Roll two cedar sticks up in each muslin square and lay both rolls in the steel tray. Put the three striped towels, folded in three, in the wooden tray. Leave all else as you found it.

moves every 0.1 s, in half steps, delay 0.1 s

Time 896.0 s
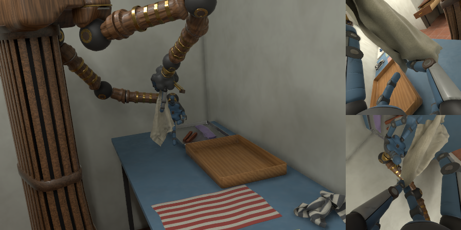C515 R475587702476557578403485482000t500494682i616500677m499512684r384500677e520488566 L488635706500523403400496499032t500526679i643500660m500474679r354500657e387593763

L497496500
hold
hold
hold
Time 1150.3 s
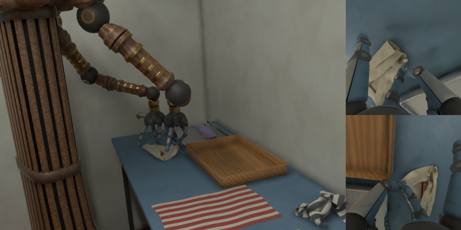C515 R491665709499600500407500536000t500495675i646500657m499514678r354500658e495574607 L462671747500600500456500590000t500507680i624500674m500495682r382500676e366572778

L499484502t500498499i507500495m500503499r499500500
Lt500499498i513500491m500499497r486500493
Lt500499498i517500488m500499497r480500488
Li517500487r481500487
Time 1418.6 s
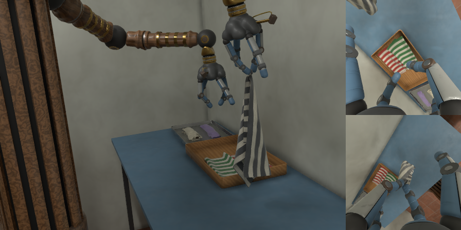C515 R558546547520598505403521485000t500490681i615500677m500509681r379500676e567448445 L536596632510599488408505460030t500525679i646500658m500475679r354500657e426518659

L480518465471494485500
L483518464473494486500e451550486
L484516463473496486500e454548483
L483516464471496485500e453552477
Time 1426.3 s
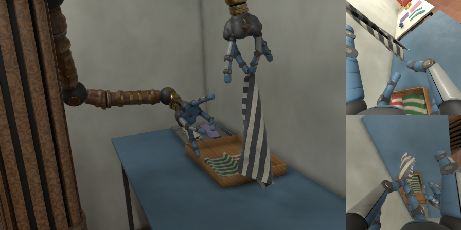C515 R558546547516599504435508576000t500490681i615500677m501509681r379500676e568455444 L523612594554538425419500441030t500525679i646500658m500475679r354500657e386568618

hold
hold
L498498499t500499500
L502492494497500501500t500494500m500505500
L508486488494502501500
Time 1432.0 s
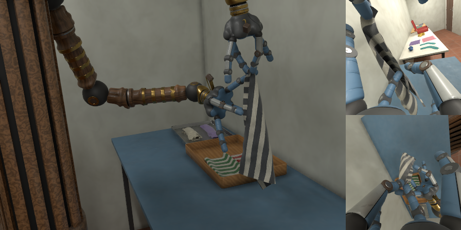C515 R558546546516599504435508576000t500490681i615500677m501509681r379500676e568455444 L551585549553514416426460447016t500518679i646500657m500482678r354500657e410569613

hold
hold
hold
hold
hold
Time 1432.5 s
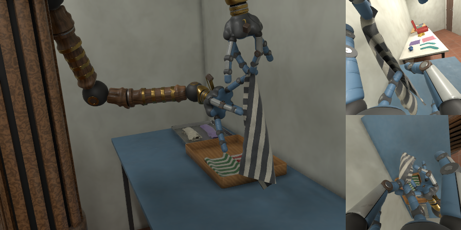C515 R558546546516599504435508576000t500490681i615500677m501509681r379500676e568455444 L551585549553514416426460447016t500518679i646500657m500482678r354500657e410569613

L496502499500498500500
L496508499500494500500
L497514501500488500500
L498516499500484500500
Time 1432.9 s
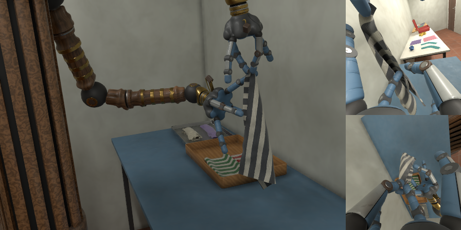C515 R558546547516599504435508576000t500490681i615500677m501509681r379500676e568455444 L552587550557514419429460443016t500518679i646500657m500482678r354500657e407571610

L497516498500484500500
L497518501500486500500
L497520501500488500500e486510478
L498522499500490500500e491508482
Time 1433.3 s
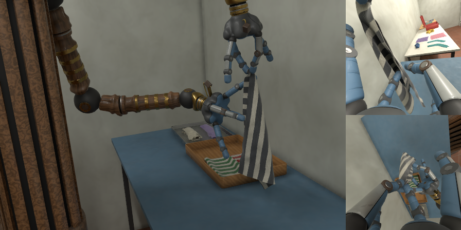C515 R558546546516599504435508576000t500490681i615500677m501509681r379500676e568455444 L552592549565514425435459436016t500518679i646500657m500482678r354500657e402574603

L499524502500492500500e495508482
L498526503500494500500e497506483
L497526505500494500500e498506484
L497526505500494500500e498504484
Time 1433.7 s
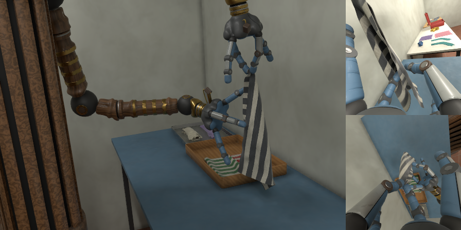C515 R558546546516599504435508576000t500490681i615500677m501509681r379500676e568455444 L553598550569514429439459432016t500518679i646500657m500482678r354500657e400576598

L499520502500494500500
L497514501
hold
L496500502
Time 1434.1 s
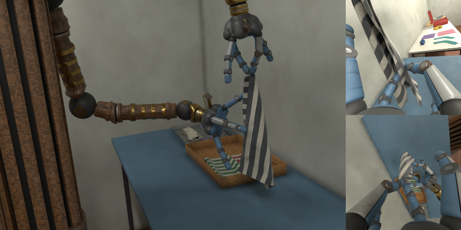C515 R558546546516599504435508576000t500490681i615500677m501509681r379500676e568455444 L553601550571514431440459431016t500518679i646500657m500482678r354500657e399577596

hold
hold
hold
hold
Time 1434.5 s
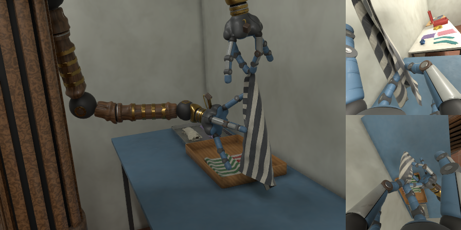C515 R558546547516599504435508576000t500490681i615500677m501509681r379500676e568455444 L553601551571514431441459431016t500518679i646500657m500482678r354500657e399577596

hold
L493498500
hold
hold
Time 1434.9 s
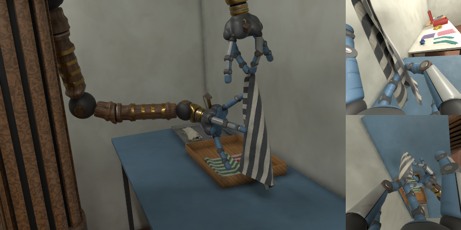C515 R558546546516599504435508576000t500490681i615500677m501509681r379500676e568455444 L553601551571514431441459431016t500518679i646500657m500482678r354500657e399577596

hold
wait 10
L498506503501504498500
L500514507501510498500
L499520509500512500500
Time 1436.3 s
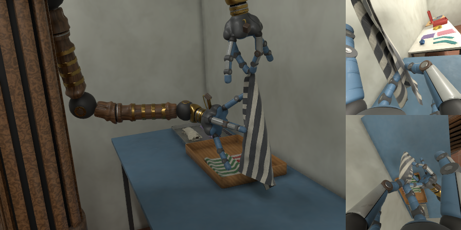C515 R558546546516599504435508576000t500490681i615500677m501509681r379500676e568455444 L553603551568514428438460433016t500518679i646500657m500482678r354500657e401576598

L498518511500512500500
L498518511500512500500
L499516509500510500500
L499506504500506500500
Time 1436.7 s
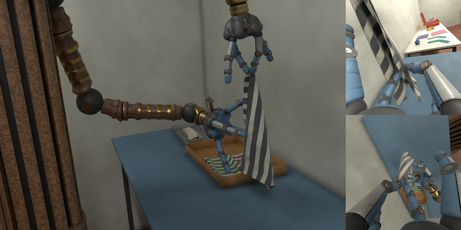C515 R558546547516599504435508576000t500490681i615500677m501509681r379500676e568455444 L553607553562514423433460438016t500518679i646500657m500482678r354500657e408574603

hold
L494498501
hold
hold
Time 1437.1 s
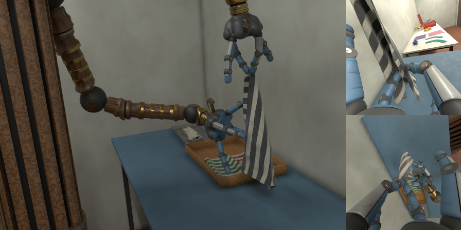C515 R558546546516599504435508576000t500490681i615500677m501509681r379500676e568455444 L553608553561514422432460439016t500518679i646500657m500482678r354500657e408573603

hold
hold
hold
hold
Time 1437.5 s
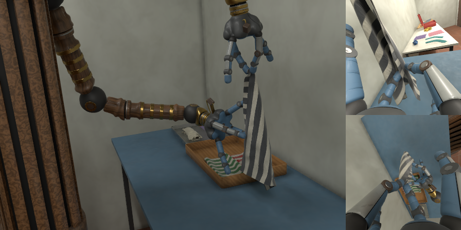C515 R558546546516599504435508576000t500490681i615500677m501509681r379500676e568455444 L553608553561514422432460439016t500518679i646500657m500482678r354500657e408573603

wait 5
Lt500501500m500499500
L493498500500502500500t500505500m500495500
L490500500500504500500
L492500502500508500500
L495498504500514500500
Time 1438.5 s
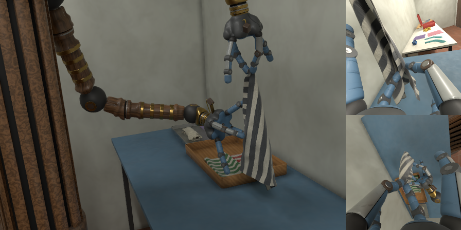C515 R558546546516599504435508576000t500490681i615500677m501509681r379500676e568455444 L552608553559514421430460441025t500522679i646500657m500478678r354500657e410573605

L497498505500518500500
L499500504500518500500
L499500504500518500500
L498498503500518500500
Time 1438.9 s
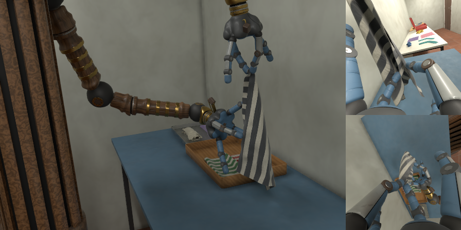C515 R558546547516599504435508576000t500490681i615500677m501509681r379500676e568455444 L552608554547514413422459452026t500523679i646500657m500477678r354500657e419568611

L496498502501518498500
L498496503501516498500
L498496503500512500500
L498498503500510500500
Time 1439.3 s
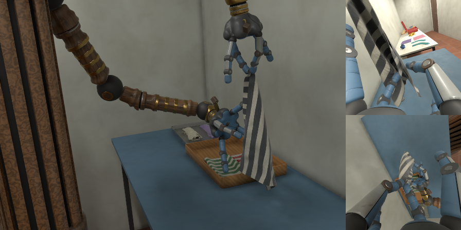C515 R558546546516599504435508576000t500490681i615500677m501509681r379500676e568455444 L552608554537514408417460461026t500523679i646500657m500477678r354500657e428563614

hold
hold
hold
hold
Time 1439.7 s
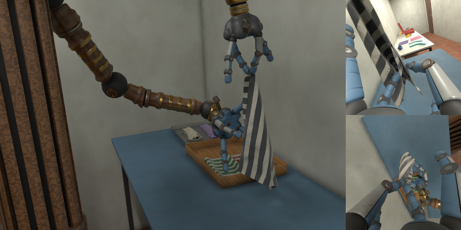C515 R558546546516599504435508576000t500490681i615500677m501509681r379500676e568455444 L552608554534514407416460463026t500523679i646500657m500477678r354500657e430562614

hold
hold
hold
hold
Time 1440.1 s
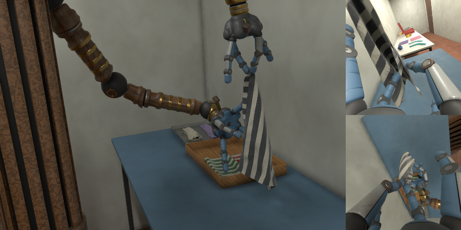C515 R558546546516599504435508576000t500490681i615500677m501509681r379500676e568455444 L552608554534514407416460463026t500523679i646500657m500477678r354500657e430562614

hold
hold
hold
hold
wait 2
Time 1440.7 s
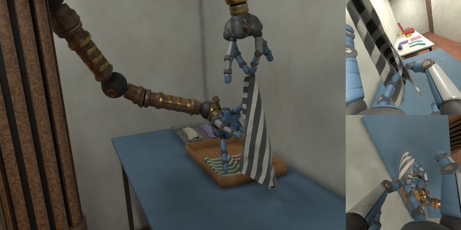C515 R558546546516599504435508576000t500490681i615500677m501509681r379500676e568455444 L552608554534514407416460463026t500523679i646500657m500477678r354500657e430562614

L495498504
L495498507
L496498509
L496498509
hold
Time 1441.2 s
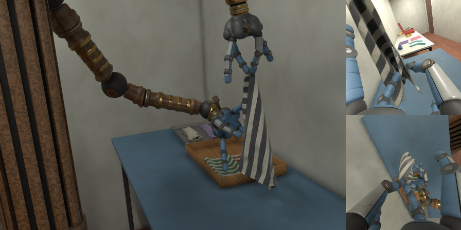C515 R558546546516599504435508576000t500490681i615500677m501509681r379500676e568455444 L552608556534514407416460463026t500523679i646500657m500477678r354500657e430562615

hold
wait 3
L497498501t500496500m500504500
L501498503
L503498502t500495500m500504500
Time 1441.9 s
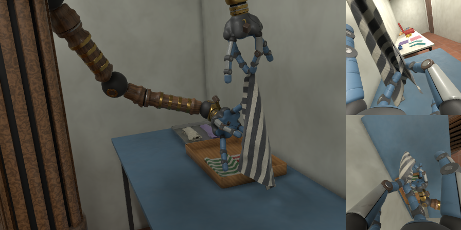C515 R558546546516599504435508576000t500490681i615500677m501509681r379500676e568455444 L552608556534514407416460463021t500520679i646500657m500479679r354500657e430561615

L506498502t500496500m500505500
L504498501t500495498i499500501m500507497r501500501
L504496498t500488493i494500505m500518490r506500505
L502498494t500485491i492500506m500522486r508500506
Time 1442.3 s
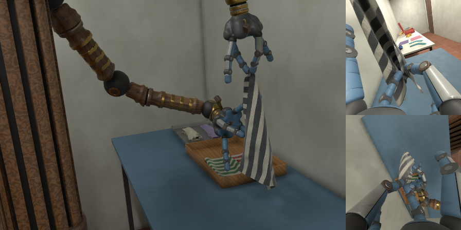C515 R558546546516599504435508576000t500490681i615500677m501509681r379500676e568455444 L554608556534514407416460463003t500512676i644500659m500489675r356500659e433561615

L498498492t500491495i492500506m500514492r508500506
L497498493t500494497i492500506m500510495r508500506
L498498496t500495497i492500505m500508495r508500505
L497498498t500495498i492500505m500507496r508500505
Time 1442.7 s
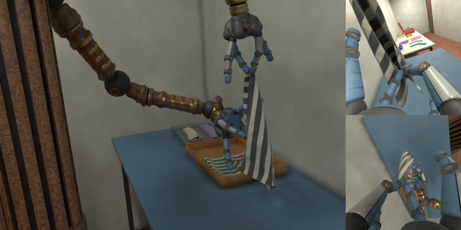C515 R558546546516599504435508576000t500490681i615500677m501509681r379500676e568455444 L555608555534514407416460463000t500511675i634500667m500492674r366500667e433561614

Lt500497498i492500505m500505497r508500505
Lt500498499i493500504m500503498r507500504
Lt500499500i493500504m500502500r507500504
Li494500504m500501500r506500504
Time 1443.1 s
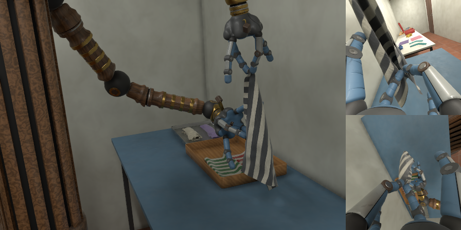C515 R558546546516599504435508576000t500490681i615500677m501509681r379500676e568455444 L555608555534514407416460463000t500511676i625500672m500491675r376500672e433561614

Lt500500501m500500501
Lm500499501
Lt500501501i504500498m500497502r496500498
Li509500495r491500495
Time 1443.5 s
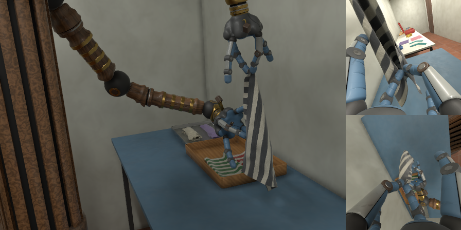C515 R558546546516599504435508576000t500490681i615500677m501509681r379500676e568455444 L555608555534514407416460463002t500511677i622500674m500490676r378500674e433561614

Lt500501501i511500493r488500493
Lt500501501i511500493m500498501r489500493
Li509500494r491500494
Li507500495r493500495
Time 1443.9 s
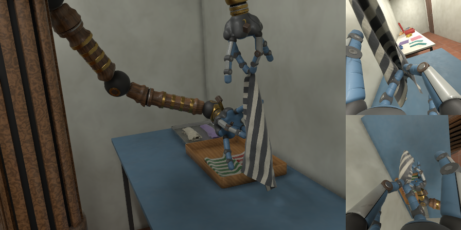C515 R558546546516599504435508576000t500490681i615500677m501509681r379500676e568455444 L555608555534514407416460463005t500513678i635500666m500488678r365500666e433561614

Li505500496r495500496
Li504500497r496500497
Lt500501500i503500497r497500497
Li503500498m500499501r498500498
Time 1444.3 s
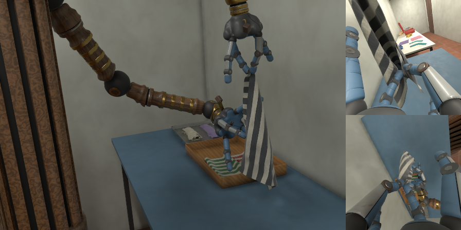C515 R558546546516599504435508576000t500490681i615500677m501509681r379500676e568455444 L555608555534514407416460463006t500513678i641500662m500487678r359500662e433561614

Lr498500498
Li501500499
Li501500499
hold
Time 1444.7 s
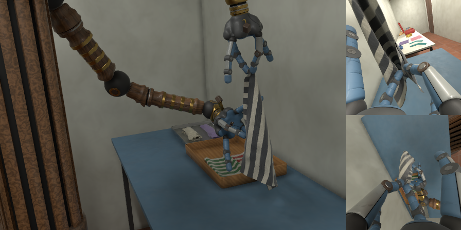C515 R558546546516599504435508576000t500490681i615500677m501509681r379500676e568455444 L555608555534514407416460463008t500514678i643500660m500486679r357500660e433561614

Li501500499
hold
Lr499500499
hold
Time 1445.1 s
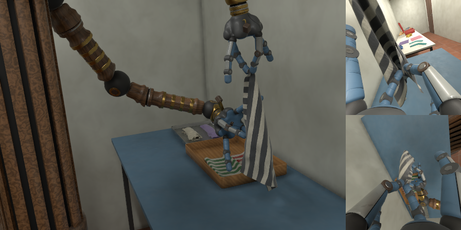C515 R558546546516599504435508576000t500490681i615500677m501509681r379500676e568455444 L555608555534514407416460463008t500514678i644500659m500486679r357500659e433561614

hold
hold
hold
hold
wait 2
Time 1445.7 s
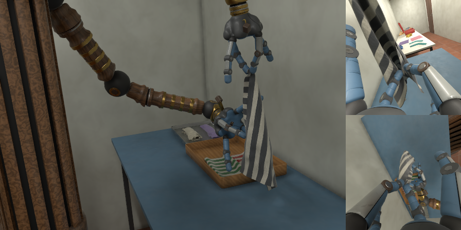C515 R558546546516599504435508576000t500490681i615500677m501509681r379500676e568455444 L555608555534514407416460463008t500514678i644500659m500486679r356500659e433561614

hold
hold
hold
hold
L498498496e514492505
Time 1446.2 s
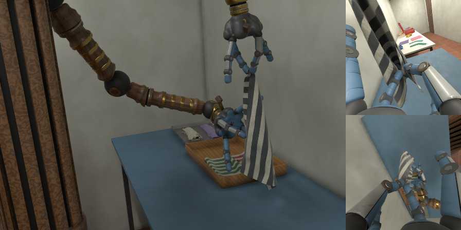C515 R558546546516599504435508576000t500490681i615500677m501509681r379500676e568455444 L555608555534514407416460463008t500514678i644500659m500486679r356500659e433561614

L501498491
L501496491
L500496490
L501498491
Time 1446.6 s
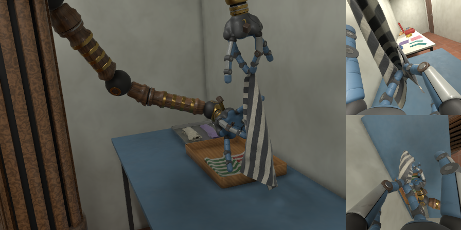C515 R558546546516599504435508576000t500490681i615500677m501509681r379500676e568455444 L556608553534514407416460463008t500514678i644500659m500486679r356500659e434560614

L501498491
hold
hold
hold
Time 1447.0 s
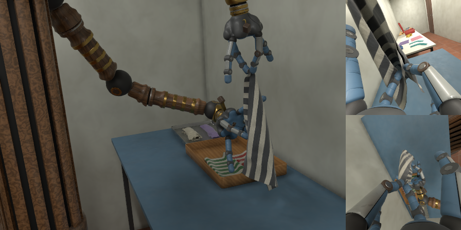C515 R558546546516599504435508576000t500490681i615500677m501509681r379500676e568455444 L557608552534514407416460463008t500514678i644500659m500486679r356500659e435560614

hold
hold
hold
hold
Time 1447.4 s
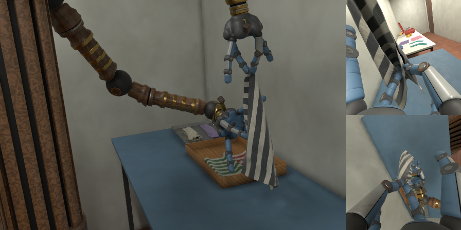C515 R558546546516599504435508576000t500490681i615500677m501509681r379500676e568455444 L557608552534514407416460463008t500514678i644500659m500486679r356500659e435560614

hold
hold
hold
hold
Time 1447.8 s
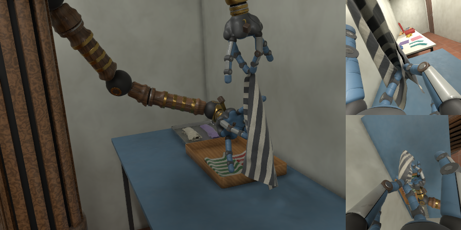C515 R558546546516599504435508576000t500490681i615500677m501509681r379500676e568455444 L557608552534514407416460463008t500514678i644500659m500486679r356500659e435560614

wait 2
Lt500497498m500505497r500500501
Lt500491495i495500504m500513492r504500504
Lt500485491i492500506m500521486r508500506
Lt500486491i492500506m500520486r508500506
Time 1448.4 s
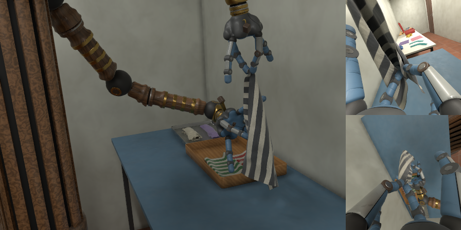C515 R558546546516599504435508576000t500490681i615500677m501509681r379500676e568455444 L557608552534514407416460463000t500510676i641500661m500491676r358500661e435560614

Li492500506r508500506
Li492500505r508500505
Li492500505r508500505
Li492500505r508500505
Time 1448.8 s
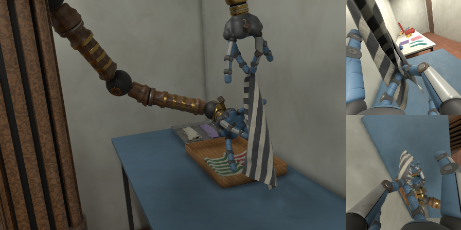C515 R558546546516599504435508576000t500490681i615500677m501509681r379500676e568455444 L557608552534514407416460463000t500510676i630500669m500491676r370500670e435560614

Li492500505r508500505
Li491500505r509500505
Li492500504r507500504
Li494500503r505500502
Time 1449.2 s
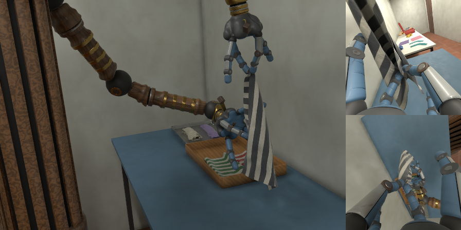C515 R558546546516599504435508576000t500490681i615500677m501509681r379500676e568455444 L557608552534514407416460463000t500510676i621500675m500491676r379500675e435560614

Li496500502r504500502
Lr503500501
hold
hold
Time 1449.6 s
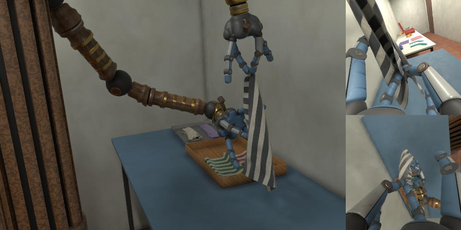C515 R558546546516599504435508576000t500490681i615500677m501509681r379500676e568455444 L557608552534514407416460463000t500510676i616500677m500491676r384500677e435560614

hold
hold
L493494507
L487492515500498500500
